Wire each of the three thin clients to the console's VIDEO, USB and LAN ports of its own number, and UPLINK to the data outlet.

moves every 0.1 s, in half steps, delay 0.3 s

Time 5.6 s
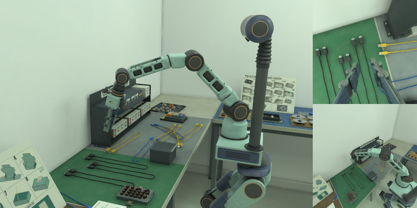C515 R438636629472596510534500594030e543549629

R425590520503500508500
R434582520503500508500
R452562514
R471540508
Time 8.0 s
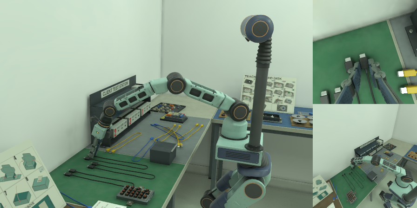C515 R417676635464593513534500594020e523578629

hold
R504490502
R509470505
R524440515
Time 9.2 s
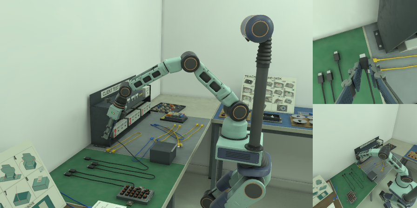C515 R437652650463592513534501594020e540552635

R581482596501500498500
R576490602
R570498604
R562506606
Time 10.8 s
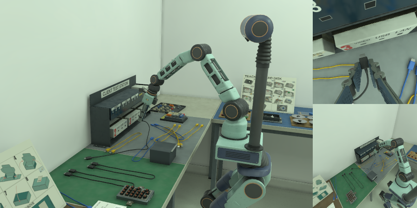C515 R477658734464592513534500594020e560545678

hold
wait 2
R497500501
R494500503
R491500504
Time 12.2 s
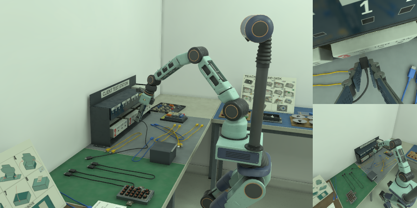C515 R472659737465593513534500594020e557549681

R488500505
R486500506
R484500505
R481500506
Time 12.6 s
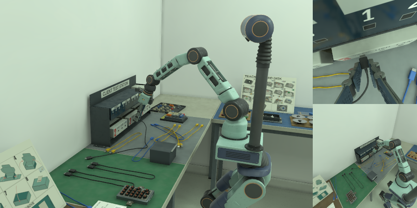C515 R471659738465593513534500594020e556550682

R478500507
R478500507
R476500508
hold
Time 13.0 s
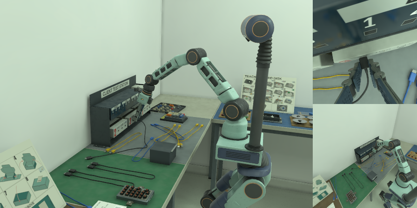C515 R469659738465593513534500594020e554551682

R476500508
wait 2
R489500503
R503502499
R504500497
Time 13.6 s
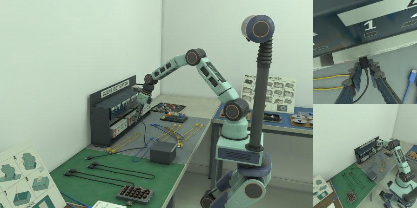C515 R469659738466593512534500594020e553552682

R504500497
hold
hold
R504500497498500499510
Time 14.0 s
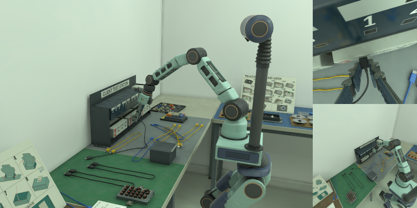C515 R470659738464592514534499594020e555550682

R504500497498500499509
hold
hold
R504494500
R511482497
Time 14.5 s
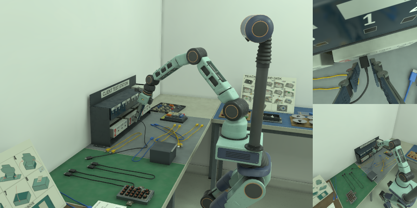C515 R470659738464592513534500594029e555550682

R522474498500502500493
R532476503500504500500
R544486519500516500500
R558498537500532500500
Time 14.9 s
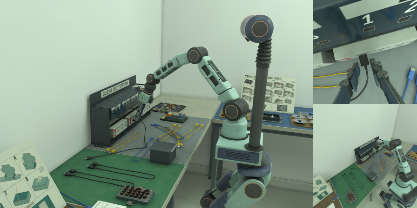C515 R472657737464593513534500594027e556549681

R565510549500548500500
R564520558500556500500e482502479
R561530561499558497500e470512484
R555536562499556497500e466520496
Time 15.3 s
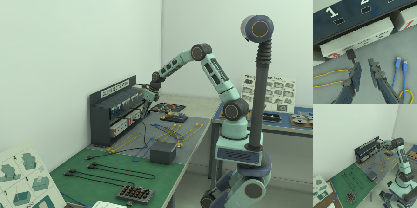C515 R483654743467592519550500587022e561544679

R545534553501542498500e470522502
R528528533501524498500
R514518516500512500500
R505508507
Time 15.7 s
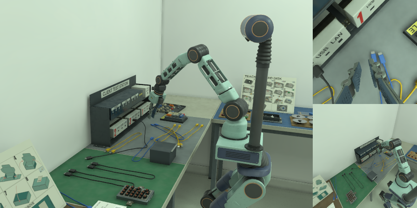C515 R495661756478593530581500559022e556546676

hold
hold
R493512510
R484522521500498500500
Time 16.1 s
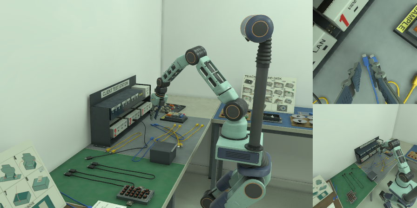C515 R498664759480593531585501553022e553549678

R478536534500496500500
R475540539500494500500
R483538529
R494530512502498501500
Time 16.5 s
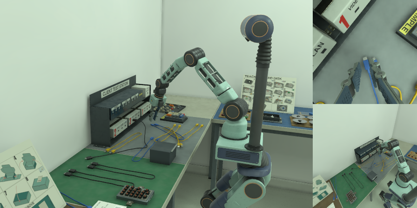C515 R496667762480593531584500554022e552551680

R503518495
R509510482
R515504476
R518504473
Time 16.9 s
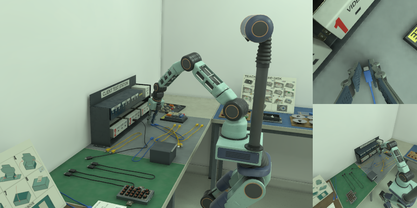C515 R493675767479593531583500556022e549559686

R517504475
R514506478
R509506487
hold
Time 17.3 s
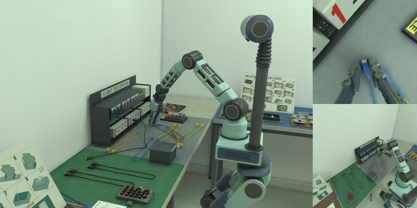C515 R496676763479592532583500556022e550556684

hold
R502506496498500499490
R502506496498500499490
R502506496498500499490
R501504498498500499483
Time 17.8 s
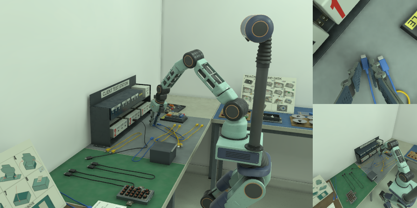C515 R497676761479592532583500556022e551554683

hold
hold
hold
hold
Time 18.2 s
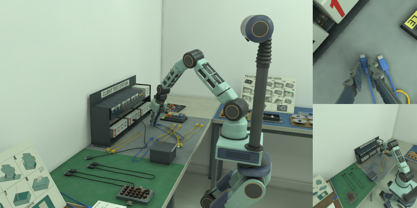C515 R498676760479592532583500556015e551554683

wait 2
R501492498
R499476497
R496458498500494500500
R492450494500486500500
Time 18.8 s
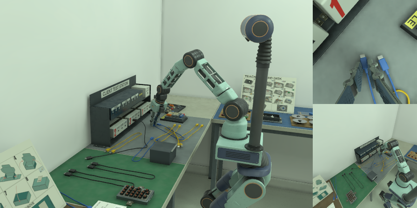C515 R498676760479592532583500556015e551554683

R484442483500470500500
R474438473500456500500
R458448463499446502500
R445466458499442502500
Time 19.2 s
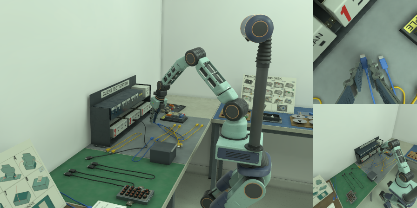C515 R496667759477593529578500562015e556549681

R440488464499450502500
R443504475499462502500
R454510490501476503500
R468512497502488501500
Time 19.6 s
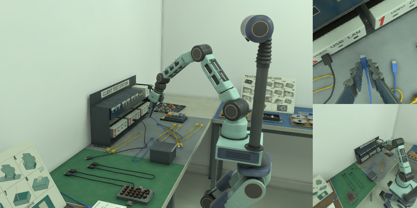C515 R488657752468593520552500585015e562546683

R484506501
hold
hold
hold
